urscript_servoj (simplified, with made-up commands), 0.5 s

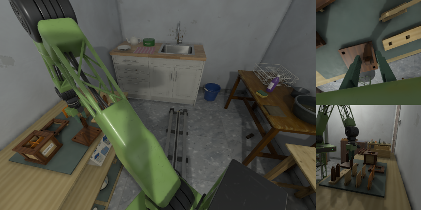R joints -1 39 111 0 30 -22, 803 12 103, 0 0 -100, 39 -92 0, 40. Torso joints 636. Base. Camera -3 131 767, 51 -57 -64, -74 -67 0
servoj([-0.0159, 0.6858, 1.9351, -0.0019, 0.5157, -0.3837])
rq_move(157)
set_torso([0.636])
set_base([0.000, 0.000, 0.0000])

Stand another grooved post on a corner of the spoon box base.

servoj([0.0465, 0.6326, 1.8470, -0.0019, 0.6537, -0.4785])
rq_move(142)
